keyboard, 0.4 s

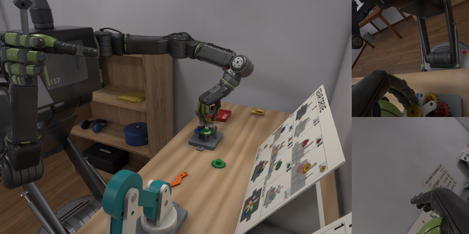R -160 63 367, 96 2 -28, -26 -23 -94, 96, tips 15 -12 123, 21 106 124, 4 106 125, -13 107 122, -28 104 102. L 118 394 818, 0 100 -1, 99 0 16, 20, tips 15 -29 125, 24 -64 125, 6 -64 126, -10 -41 66, -21 -39 60. Base. Camera 491, 0 43 90, 100 1 0

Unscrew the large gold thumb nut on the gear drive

L> q2 x19 thumb 4 -34 -18 index -3 16 -7 middle -1 16 -9 ring 0 0 -5 little 1 0 -5
